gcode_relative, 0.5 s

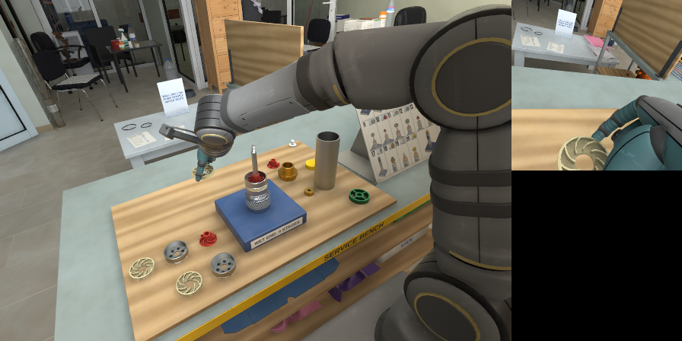R 524 166 943, 27 32 -91, 77 -64 0, 31, tips 13 8 105, 13 67 105, 5 37 53. Base. Camera 7 295 1273, 74 -37 -56, -49 -87 -7

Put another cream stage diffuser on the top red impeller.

G91 G1 X-45.1 Y-73.9 Z53.5 A0.0 B0.0 C0.0 S15.6
